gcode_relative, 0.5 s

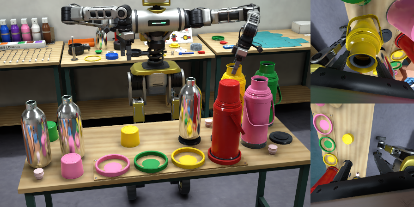R 360 -201 409, 0 0 -100, -96 -30 0, 68. L 393 335 317, -10 -28 -96, 94 -34 0, 72. Base. Camera 2176 -327 973, -90 13 -41, 15 99 -1

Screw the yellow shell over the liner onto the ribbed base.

T2 G91 G1 X1.3 Y-3.4 Z24.7 A0.0 B-0.4 C1.0 S62.3
